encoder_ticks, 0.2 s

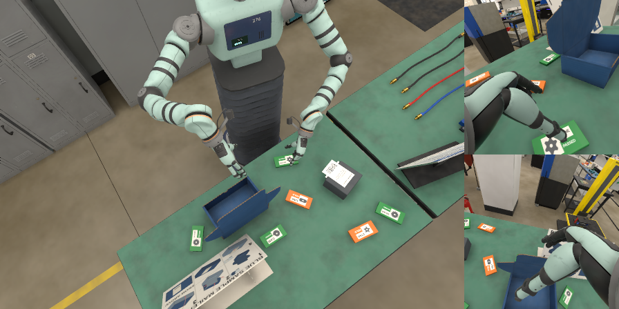R joints 67 55 -37 86 103 -93 81, 572 -202 454, -8 43 -90, 99 -8 -13, 81, tips 13 -10 103, 18 89 104, 3 90 105. L joints 34 32 -54 89 48 -45 73, 471 34 114, -9 -53 -84, -99 13 3, 52, tips 13 6 105, 13 -80 106, 5 -37 63. Torso joints 453. Base. Camera 975 -253 1320, -44 4 -90, 29 95 -11
2810,2679,1632,3029,3216,989,2967,81,13,-10,103,18,89,104,3,90,105,2434,2415,1429,3063,2597,1541,2878,52,13,6,105,13,-80,106,5,-37,63,453,0,0,2048

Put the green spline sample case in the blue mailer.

2810,2678,1632,3027,3216,990,2966,81,13,-10,103,18,89,104,3,90,105,2376,2410,1422,3058,2542,1622,2842,52,13,6,105,13,-85,105,5,-37,62,453,0,0,2048
